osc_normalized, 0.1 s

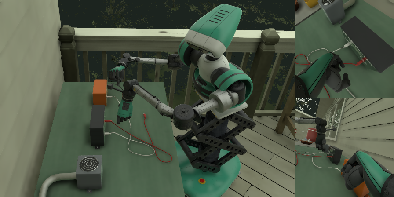R 513 -329 816, 24 70 -67, 69 37 63, 0, tips 21 44 80, 17 46 124, 6 44 75, -10 40 66, -22 38 60. L 588 -49 803, 3 -50 -87, -38 -81 45, 10, tips 17 -29 106, 17 -65 108, 6 -43 74, -10 -41 66, -21 -39 60. Base. Camera 946 1201 1933, -30 -73 -61, -94 35 5

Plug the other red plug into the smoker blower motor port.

[0.000, 0.000, 0.000, 0.000, 0.000, 0.000, 1.00, 0.000, 0.000, 0.000, 0.000, 0.000, 0.000, 0.000, 0.000, 0.000, 0.000, 0.000, 0.000, 0.000, 0.000, 0.000, -0.066, -0.003, 0.012, 0.010, -0.044, -0.102, 0.80, 0.000, 0.000, 0.000, 0.000, 0.000, 0.000, 0.000, 0.000, 0.000, 0.000, 0.000, 0.000, 0.000, 0.000, 0.000, 0.000, 0.000, 0.000]
